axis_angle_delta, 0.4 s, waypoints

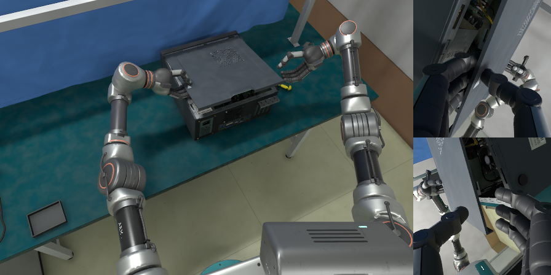R 727 -363 984, 9 84 -53, -30 -48 -82, 34, tips 0 -27 145, 23 25 146, 0 25 147, -23 25 147. L 766 5 970, 5 -87 -48, 50 -40 77, 0, tips 0 6 143, 23 -5 145, 0 -9 146, -23 -14 148. Base. Camera 103 187 1786, 46 -19 -87, -30 -95 5

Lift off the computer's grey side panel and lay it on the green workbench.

right position: 0.3 4.2 -1.0; rotation: 0.15 -0.99 0.00 1.6; gripper: 2.1; thumb: 0.0 0.7 0.0; index: 0.0 -0.7 0.0; middle: 0.0 -0.7 0.0; ring: 0.0 -0.7 0.0
left position: -0.1 0.0 0.1; rotation: 0.02 0.99 0.10 0.8; thumb: 0.0 -2.1 -1.2; index: 0.0 0.4 -0.2; middle: 0.0 1.7 -0.8; ring: 0.0 3.0 -1.7
base: 0.0 0.0 0.0
